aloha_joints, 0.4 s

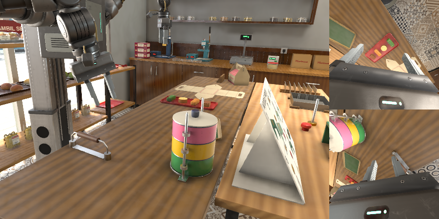R joints 109 101 -99 139 -82 3 6, 304 -476 243, 26 16 -95, -80 -51 -30, 42. L joints 140 34 -129 126 -61 29 -170, 429 259 375, 0 -1 -100, -26 97 0, 110. Torso joints 859. Camera 505 -1145 436, -4 95 -31, 100 5 3
[2.451, 0.599, -2.243, 2.193, -1.068, 0.507, -2.971, 1.00, 1.911, 1.769, -1.732, 2.428, -1.426, 0.054, 0.112, 0.38, 0.859]

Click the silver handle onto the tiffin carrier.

[2.445, 0.596, -2.245, 2.188, -1.067, 0.504, -2.974, 1.00, 1.707, 1.984, -1.903, 2.451, -1.097, -0.033, -0.415, 0.38, 0.860]
